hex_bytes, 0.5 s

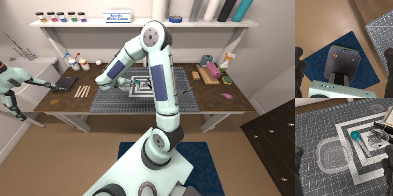R -190 566 623, 17 65 74, 94 11 -31, 152, tips 0 -92 177, 15 90 178, -15 90 178. L -520 388 282, 0 100 0, 45 0 89, 152, tips 0 92 177, 15 -91 178, -15 -91 178. Camera 1507, 0 79 61, 100 0 0

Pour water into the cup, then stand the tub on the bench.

6E870D87394189E562000800800800800800800800800800800800800800800800000800800800800800800800800800
